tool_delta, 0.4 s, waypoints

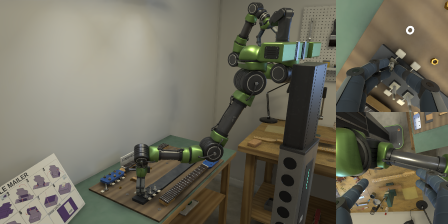R 623 25 1697, 10 98 -15, -72 17 67, 90, tips 0 -54 146, 12 53 147, -12 53 147. L -136 759 1204, -6 99 -10, 0 10 100, 7, tips 0 13 145, 12 -13 147, -12 -9 145. Base. Camera 1672, 0 27 96, 100 -1 0

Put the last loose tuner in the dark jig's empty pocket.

R500500500500500500501t500500500i500500500m500500500 L500499491500500500506t500503500i500499500m500496501 B500500500
